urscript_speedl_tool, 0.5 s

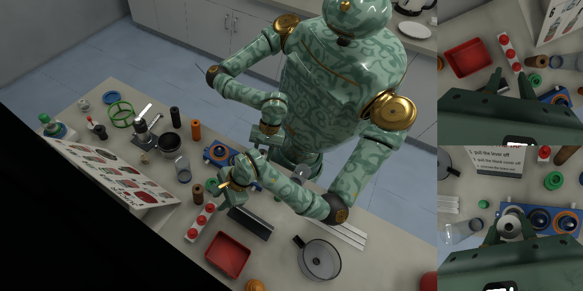R 172 746 458, -8 93 -36, -97 1 25, 37. L 22 735 290, -36 93 -11, -33 -2 94, 36. Base. Camera 898, 2 82 57, 100 -3 0

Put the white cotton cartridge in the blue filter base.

speedl(in_tool([-0.009, 0.001, 0.023, 0.00, 0.00, 0.00]), a=5) # right
rq_move(192) # right
speedl(in_tool([0.000, 0.000, 0.000, 0.00, 0.00, 0.00]), a=5) # left
rq_move(172) # left
set_base([0.000, 0.000, 0.000])
